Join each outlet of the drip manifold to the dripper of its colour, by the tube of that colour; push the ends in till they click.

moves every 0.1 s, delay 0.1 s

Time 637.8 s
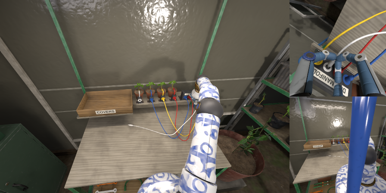C539 R605653423518594528403521490000t500488633i503502634m493505632e565586330

R498503506500499500500t500516489i479487479m517489483
R498502505503498500500t500518487i477486475m520488480
R498500503508497501500t500520484i475485471m522487476
R498499503511497501500t500522482i473484467m524486472
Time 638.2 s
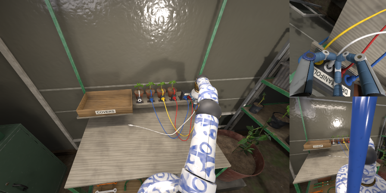C539 R605654425517593531403521489000t500488633i503502633m493505632e566584329

R498498503512497501500t500523480i471483463m526485469
R498496503513496501500
R498496503513496501500
R498497503510497501500t500523480
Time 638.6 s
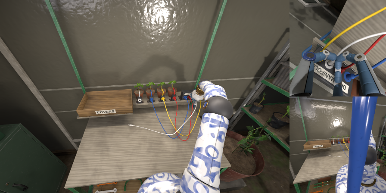C539 R605653426514587548403522488000t500488633i503502633m493505632e570576321

R497499506
R497499508m526484469
R496499507501499500500
hold
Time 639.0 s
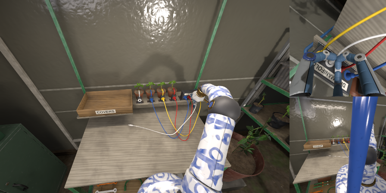C539 R604653427512584553403522488000t500488633i503502633m493505632e571575321

hold
R496499508
R495499511
R494499512
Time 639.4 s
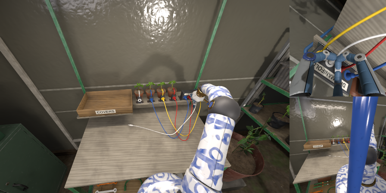C539 R604653428512584554403522488000t500488633i503502633m493505632e571576321

R493499512
R494498511
R495497512
R496499512
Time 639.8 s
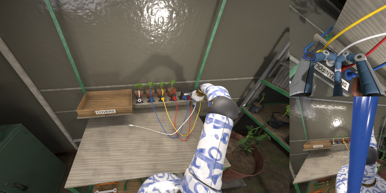C539 R604653429512584553403522488000t500488632i503502633m493505632e570577322

R497500512
R495502512
R494503512
R492502512
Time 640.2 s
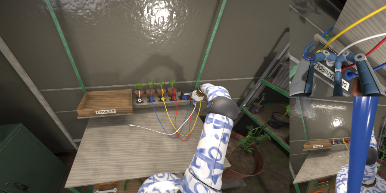C539 R604653429513583554403522488000t500488632i503502633m493505632e570577323

R491501512
R493500512i471483464
R494500512
R496500508
R497499505
